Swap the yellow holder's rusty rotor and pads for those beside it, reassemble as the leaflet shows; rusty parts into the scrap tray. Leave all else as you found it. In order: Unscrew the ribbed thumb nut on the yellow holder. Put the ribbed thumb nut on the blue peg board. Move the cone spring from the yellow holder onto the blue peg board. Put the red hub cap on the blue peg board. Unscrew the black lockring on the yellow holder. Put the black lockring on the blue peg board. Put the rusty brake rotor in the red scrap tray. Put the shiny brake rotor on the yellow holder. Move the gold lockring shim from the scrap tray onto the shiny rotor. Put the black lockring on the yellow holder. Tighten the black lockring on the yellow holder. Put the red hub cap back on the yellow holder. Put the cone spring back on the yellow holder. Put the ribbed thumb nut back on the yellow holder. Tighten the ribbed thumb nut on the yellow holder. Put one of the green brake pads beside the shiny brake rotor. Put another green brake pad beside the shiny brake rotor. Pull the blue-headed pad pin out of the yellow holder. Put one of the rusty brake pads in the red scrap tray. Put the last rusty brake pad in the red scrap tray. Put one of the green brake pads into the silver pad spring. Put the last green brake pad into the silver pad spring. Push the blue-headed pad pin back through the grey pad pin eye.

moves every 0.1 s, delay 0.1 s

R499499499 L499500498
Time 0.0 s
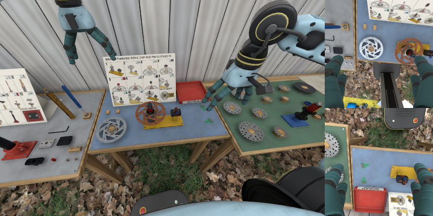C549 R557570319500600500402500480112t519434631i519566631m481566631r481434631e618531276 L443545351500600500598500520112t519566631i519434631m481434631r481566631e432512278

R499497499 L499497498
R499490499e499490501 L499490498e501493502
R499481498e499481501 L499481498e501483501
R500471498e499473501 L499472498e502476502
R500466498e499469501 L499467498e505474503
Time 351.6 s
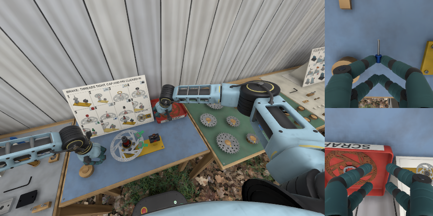C549 R501634358488595528407499464022t519481631i519519631m481519631r481481631e575560313 L425646296500600500595500531004t519510631i519489632m481495630r481505630e379553247

R478467428481503493500
R480471431482503492500
R484487444485503494500
R489505460489502495500
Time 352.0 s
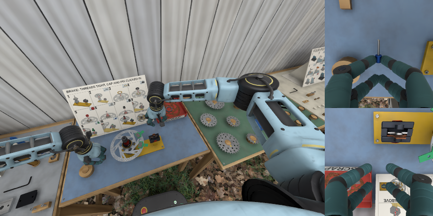C549 R494624335496599510405499467022t519481631i519519631m481519631r481481631e570555314 L425646296500600500595500531004t519510631i519489632m481495630r481505630e380553247

R494512477
hold
hold
hold
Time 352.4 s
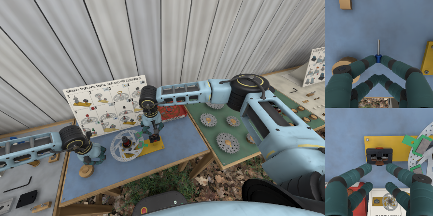C549 R491626325500600501405500469022t519481631i519519631m481519631r481481631e566557315 L425646296500600500595500531004t519510631i519489632m481495630r481505630e380553247

hold
hold
R500502499
R500505499
R500507499
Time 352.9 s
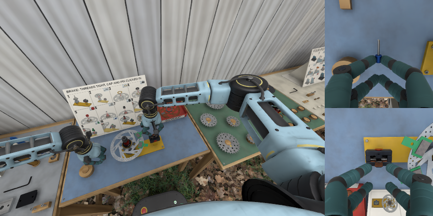C549 R491626325500600500405500469022t519481631i519519631m481519631r481481631e566557315 L425646296500600500595500531004t519510631i519489632m481495630r481505630e380553247

R501508499
R501507499
R501505499
R501503499 Lt500486494i500527484
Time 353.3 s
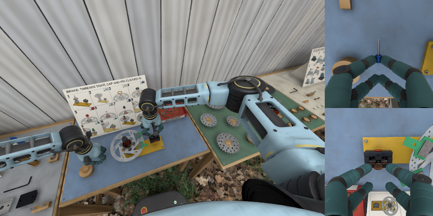C549 R491629325500600500405500469022t519481631i519519631m481519631r481481631e565559315 L425646296500600500595500531004t519510631i519489632m481495630r481505630e380553247

hold
hold
hold
Rt500505500i500494500m500496500r500505500
